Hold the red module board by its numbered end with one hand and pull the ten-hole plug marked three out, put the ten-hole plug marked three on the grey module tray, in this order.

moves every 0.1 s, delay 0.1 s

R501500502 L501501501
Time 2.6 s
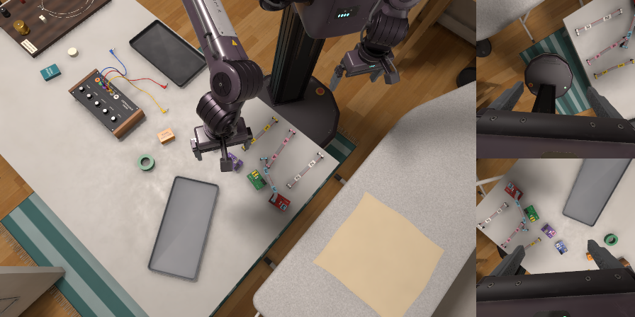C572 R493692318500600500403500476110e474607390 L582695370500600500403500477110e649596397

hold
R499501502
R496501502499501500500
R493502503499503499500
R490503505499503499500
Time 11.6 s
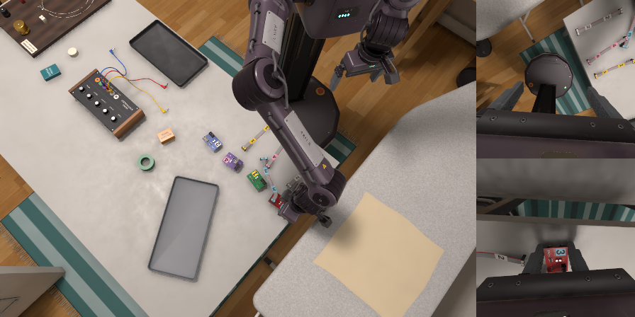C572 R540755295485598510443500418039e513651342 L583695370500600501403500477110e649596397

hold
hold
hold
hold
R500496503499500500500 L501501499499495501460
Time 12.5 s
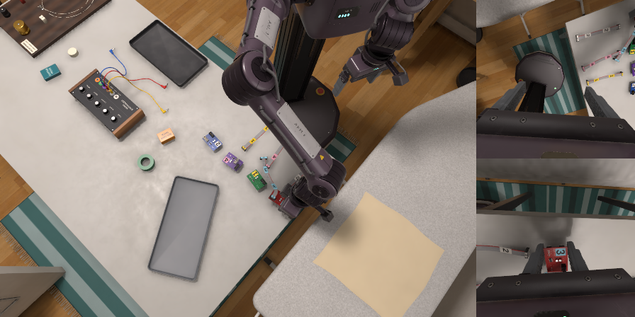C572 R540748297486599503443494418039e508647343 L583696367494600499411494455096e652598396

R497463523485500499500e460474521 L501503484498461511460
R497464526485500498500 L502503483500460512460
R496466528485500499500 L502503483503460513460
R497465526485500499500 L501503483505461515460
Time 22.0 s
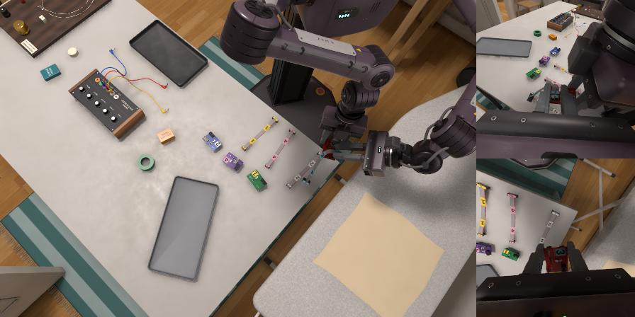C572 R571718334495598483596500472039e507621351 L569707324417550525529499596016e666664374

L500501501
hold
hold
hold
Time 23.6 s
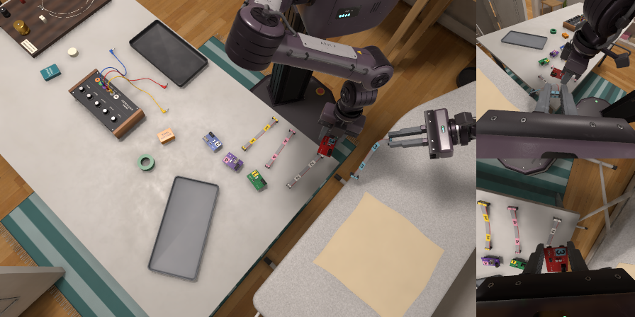C572 R570723337492598484589500455039e509624350 L603692326415553504505500600016e690660391

R479513473500533500500 L550502510500483496500
R478514472499533500500 L543508509500485496500
R479514472499533500500 L529519506501490495500
R479513472499533500500 L515530503501495494500
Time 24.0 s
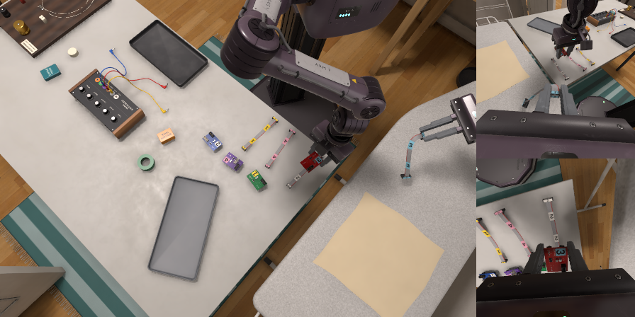C572 R561729324485598490556500417039e507629348 L624694330420558484480500598016e704661412

R479513471500533500500 L505538501502498493500
R479514471500533500500e501509497 L500542501502499492500
R480514473499533500500 L498541501501500493500
R481513473499533500500 L499538502501500494500
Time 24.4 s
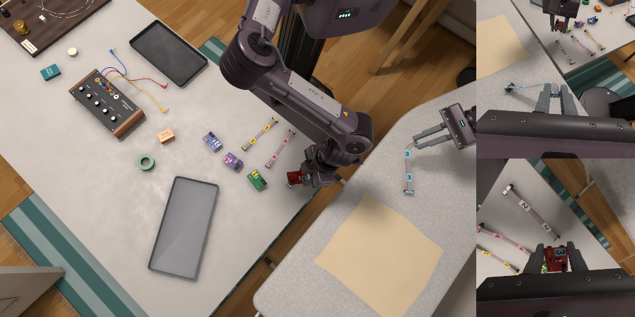C572 R552735311482598499508500400039e507635346 L626711330427566483477499597016e704664413

R480512473499533500500 L500534502501500495500
R481513474499532500500 L500529501
R484516477499527500500 L499522501500500499500
R488520481500522500500 L499515501500500499500e498500496
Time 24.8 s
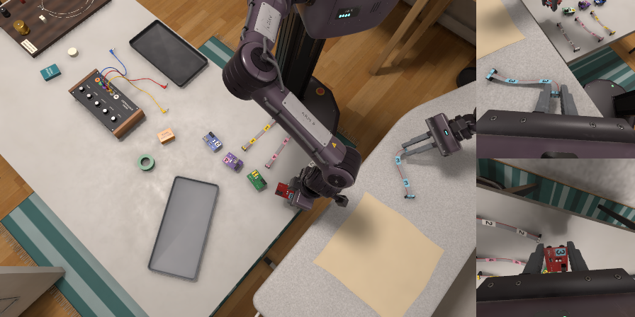C572 R543741299483598507459499409039e508642344 L626725330431570484477499597016e703668411

R492523489499514500500 L500510501
R496525496499506500500 L500506501
R499522499
R500517500
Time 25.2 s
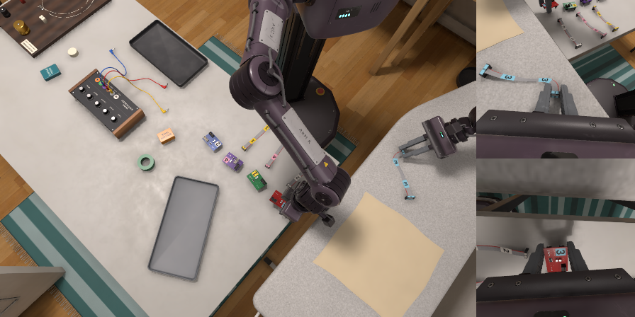C572 R541751295485598510443499418039e511650342 L626728330431571484477500597016e702669411

R499510501
R499505501
R500503501
hold
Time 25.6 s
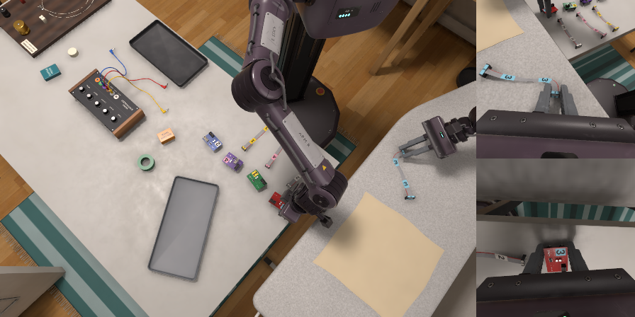C572 R540754295485598509443499418039e513653342 L626728330431571484477500597016e702669411

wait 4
R499500501
hold
hold
hold
L500501501
hold
hold
R499500502
hold
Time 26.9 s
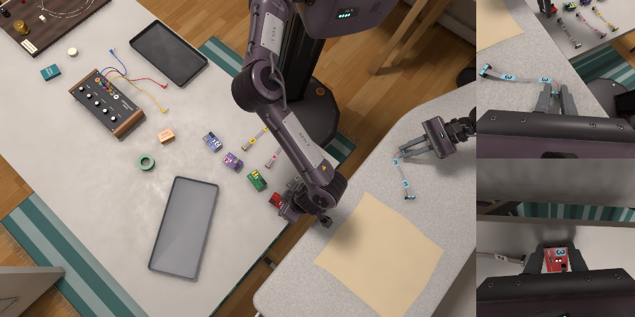C572 R540755295485598509443499418039e513653342 L626728330431571484477500597016e702669411

hold
hold
hold
R500501501500500500519 L500500501500500500520
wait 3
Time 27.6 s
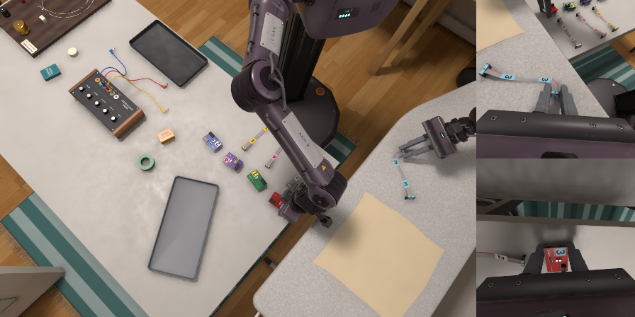C572 R540755295485598509443499418039e512653342 L626728330431571484477499597016e702669411

L499501501
hold
R499500501 L499500501
R499497501 L500498502
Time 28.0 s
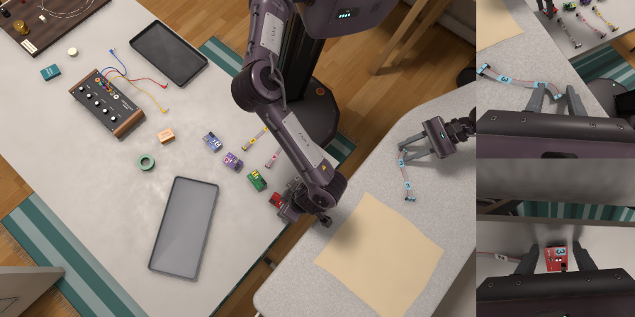C572 R540755295485598509443499417058e512653342 L626728330431571484477499597036e702669411

R499492502 L502494502
R499483504 L506487503
R499475508500500500476 L510481504500500500540
R498467514 L516477508500500500540
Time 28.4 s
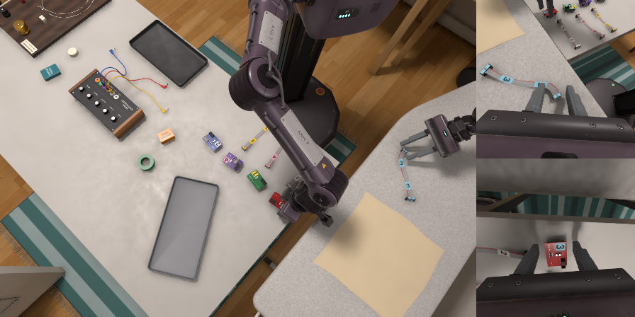C572 R540750295485598509443499418058e511650343 L628724330431571484477500597036e703667412

R496460521e483468509 L523478514500500500540
R496456526e484459513 L529480522500500500540
R497456529500500499500e486457516 L533484529500500500540
R503461528501498498500e489464516 L535486532500500500540
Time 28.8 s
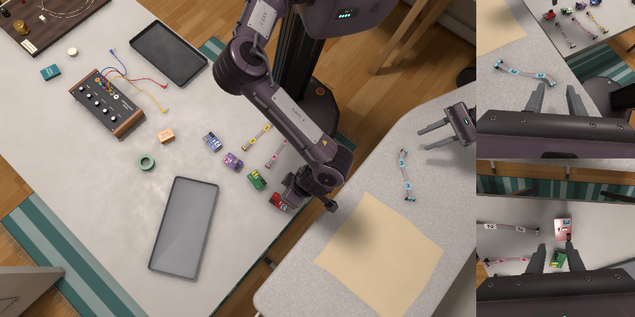C572 R539733303485599509444499417034e502637347 L638715336431571484477500597044e707663421

R513468525501494497500e494476512 L536486532500500500540
R526479520501490495500e500486506 L535488532500500500537
R539488516501486492500e507493500 L531490529
R549496513500482490500e513497496 L522493521
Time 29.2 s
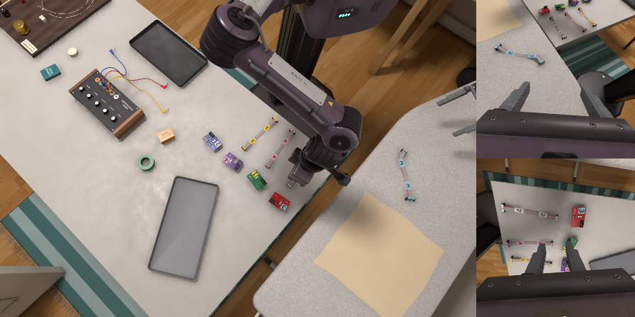C572 R545719314490599508451502413034e498626353 L654708350431571483476500597096e711658438

R554501511500480488500e517501493 L514496513
R556501510500479488500e519501493 L506498507
R556501511500480488500e520505491
R556501512500480488500
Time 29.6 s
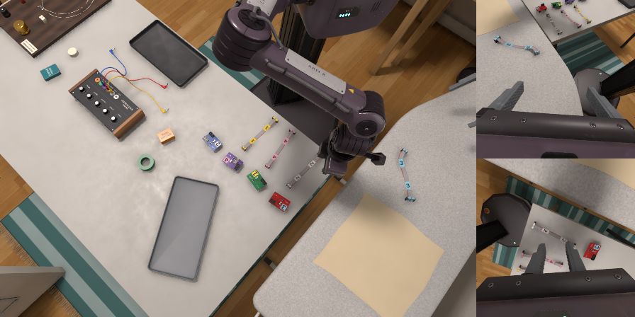C572 R569717319504600507480507402034e504626350 L661705356431571483476500597110e711656444

R556501511500480487500
R556500512500479487500
R556500512500479488500
R556500512500480488500e531504496
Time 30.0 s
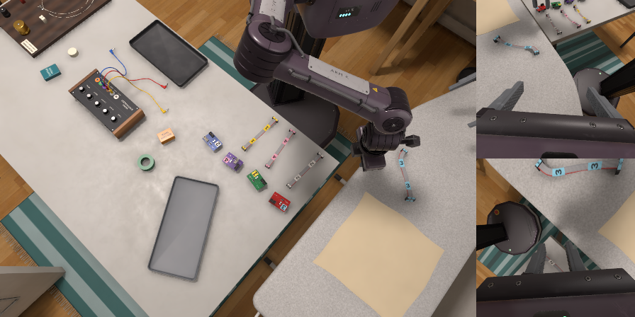C572 R595717323519598511513508401034e514630346 L661705356431571484476500597110e711656444

R554500512500481488500e531505497
R547500510499482489500e529505498
R539500509499485490500e527503500
R527500507500490493500e520502501
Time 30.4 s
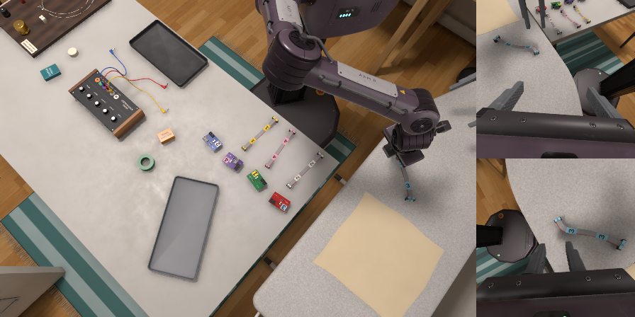C572 R619717328531593518543503410034e528633344 L661705356431571483476500597110e711656444

R516500504500494496500e512504500
R506500502e506501500
hold
hold
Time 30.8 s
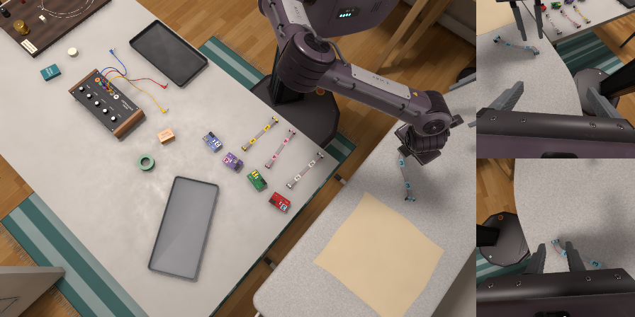C572 R628717330535591522553500415034e534634344 L661705356431571484477500597110e711656444

hold
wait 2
L498501500
hold
hold
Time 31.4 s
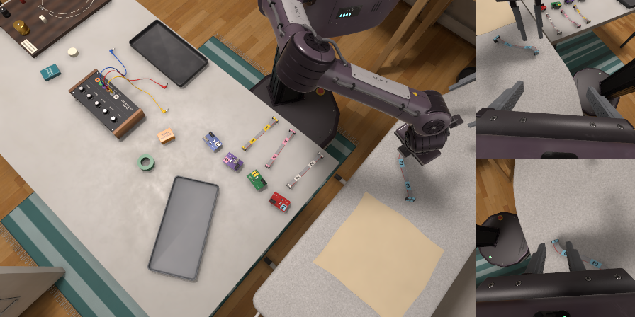C572 R627717330535591522552500415034e534634344 L661706356431571484477500597110e711656444

hold
R499503502500499499500 L498500501
R500507503500498499500
R502513504500497500500
R504516505500496500500
